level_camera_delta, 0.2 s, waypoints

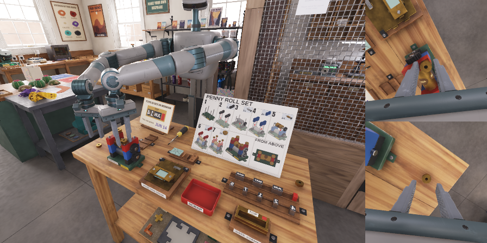R -460 463 744, 0 100 0, -99 0 11, 48. L -253 393 586, -1 100 0, -78 -1 -62, 36. Base. Camera 538, 0 46 89, 100 1 0

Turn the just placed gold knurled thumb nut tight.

R500500500500500500500 L500499500501410500500 B500500500
